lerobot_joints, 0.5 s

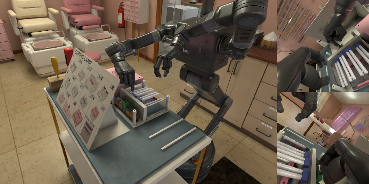R joints 72 28 -58 85 100 -54 -36, 546 20 140, 9 41 -91, 19 89 42, 0, tips 21 44 80, 18 48 125, 6 44 74, -10 40 66, -23 39 60. L joints 137 20 -113 134 67 -86 111, 408 73 198, 26 19 -95, -96 0 -26, 30, tips 15 -25 124, 24 -69 126, 7 -69 125, -10 -40 66, -21 -40 59. Torso joints 241. Base. Camera 979 609 577, -53 -66 -53, -79 62 2
{"right_j1.pos": 72.2, "right_j2.pos": 27.5, "right_j3.pos": -58.2, "right_j4.pos": 84.8, "right_j5.pos": 100.2, "right_j6.pos": -53.9, "right_j7.pos": -36.3, "right_grip.pos": 0, "right_thumb_x.pos": 21.0, "right_thumb_y.pos": 44.2, "right_thumb_z.pos": 80.4, "right_index_x.pos": 17.6, "right_index_y.pos": 47.7, "right_index_z.pos": 124.5, "right_middle_x.pos": 5.9, "right_middle_y.pos": 43.6, "right_middle_z.pos": 74.2, "right_ring_x.pos": -9.9, "right_ring_y.pos": 40.4, "right_ring_z.pos": 65.9, "right_little_x.pos": -22.6, "right_little_y.pos": 39.1, "right_little_z.pos": 60.0, "left_j1.pos": 136.8, "left_j2.pos": 20.3, "left_j3.pos": -113.3, "left_j4.pos": 133.7, "left_j5.pos": 67.5, "left_j6.pos": -86.2, "left_j7.pos": 111.3, "left_grip.pos": 31, "left_thumb_x.pos": 15.2, "left_thumb_y.pos": -24.7, "left_thumb_z.pos": 124.1, "left_index_x.pos": 24.1, "left_index_y.pos": -69.2, "left_index_z.pos": 125.6, "left_middle_x.pos": 6.6, "left_middle_y.pos": -69.3, "left_middle_z.pos": 125.4, "left_ring_x.pos": -9.7, "left_ring_y.pos": -40.3, "left_ring_z.pos": 66.2, "left_little_x.pos": -21.0, "left_little_y.pos": -39.6, "left_little_z.pos": 59.5, "t1.pos": 240.5, "forward.pos": 0.0, "left.pos": 0.0, "turn_left.pos": 0.0}

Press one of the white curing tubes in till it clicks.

{"right_j1.pos": 72.4, "right_j2.pos": 27.5, "right_j3.pos": -58.3, "right_j4.pos": 84.8, "right_j5.pos": 100.1, "right_j6.pos": -54.1, "right_j7.pos": -36.3, "right_grip.pos": 0, "right_thumb_x.pos": 21.3, "right_thumb_y.pos": 43.8, "right_thumb_z.pos": 80.3, "right_index_x.pos": 17.6, "right_index_y.pos": 48.3, "right_index_z.pos": 124.4, "right_middle_x.pos": 6.2, "right_middle_y.pos": 43.2, "right_middle_z.pos": 74.6, "right_ring_x.pos": -10.0, "right_ring_y.pos": 40.1, "right_ring_z.pos": 66.0, "right_little_x.pos": -22.3, "right_little_y.pos": 38.8, "right_little_z.pos": 60.5, "left_j1.pos": 139.2, "left_j2.pos": 36.4, "left_j3.pos": -118.3, "left_j4.pos": 141.8, "left_j5.pos": 53.9, "left_j6.pos": -63.8, "left_j7.pos": 79.6, "left_grip.pos": 31, "left_thumb_x.pos": 15.3, "left_thumb_y.pos": -24.6, "left_thumb_z.pos": 124.1, "left_index_x.pos": 24.1, "left_index_y.pos": -69.3, "left_index_z.pos": 125.6, "left_middle_x.pos": 6.6, "left_middle_y.pos": -69.4, "left_middle_z.pos": 125.3, "left_ring_x.pos": -9.8, "left_ring_y.pos": -40.5, "left_ring_z.pos": 66.2, "left_little_x.pos": -20.7, "left_little_y.pos": -39.5, "left_little_z.pos": 59.5, "t1.pos": 239.8, "forward.pos": 0.0, "left.pos": 0.0, "turn_left.pos": 0.0}
